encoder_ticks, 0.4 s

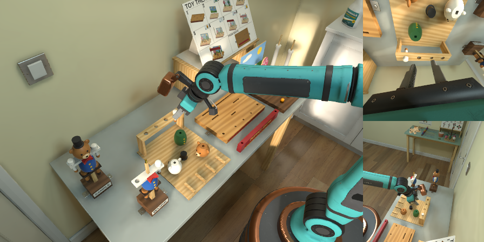R joints -27 -7 111 2 46 -3, 622 291 192, 43 25 -87, -48 88 1, 38. Camera 69 709 875, 54 -42 -73, -62 -79 0
1742,1972,3311,2072,2566,2017,38

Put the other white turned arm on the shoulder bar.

1802,2014,3312,2054,2521,2042,38
